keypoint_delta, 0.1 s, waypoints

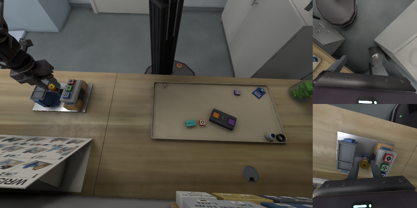R -429 500 311, 1 100 0, 96 -1 26, 35. L 711 378 674, 0 100 0, 79 0 61, 110. Base. Camera 1353, 0 91 42, 100 0 0

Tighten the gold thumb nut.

R501500502499499495497500500 L500500500
